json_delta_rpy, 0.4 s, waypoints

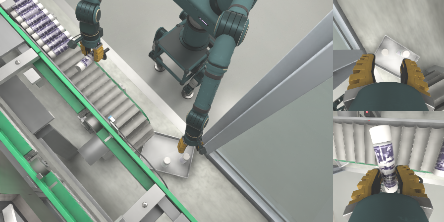R 706 -63 396, 23 16 -96, 25 -96 -10, 31. L 647 477 254, 25 30 -92, 81 -58 4, 54. Camera 949 476 1359, -29 -16 -94, -71 69 10

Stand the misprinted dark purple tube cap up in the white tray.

{"right": {"position": {"x": -42.1, "y": 91.9, "z": 8.1}, "rotation": {"roll": 7.7, "pitch": -17.7, "yaw": 16.9}, "grip": 0.29}, "left": {"position": {"x": -2.8, "y": -63.8, "z": 121.8}, "rotation": {"roll": -10.6, "pitch": 0.9, "yaw": -11.6}, "grip": 0.60}}
